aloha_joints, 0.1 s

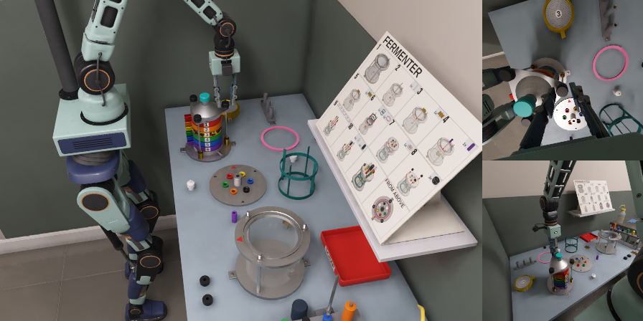R joints -12 21 -3 119 2 41 96, 436 64 207, 0 0 -100, 100 2 0, 35. Torso joints 431. Base. Camera 235 -1204 1065, 15 73 -67, 98 -20 0
[-0.206, 0.360, -0.057, 2.075, 0.032, 0.711, 1.675, 0.26, 0.431, 0.000, 0.000, 0.000]

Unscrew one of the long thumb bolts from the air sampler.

[-0.309, 0.365, -0.174, 2.074, 0.094, 0.715, 2.129, 0.26, 0.431, 0.000, 0.000, 0.000]
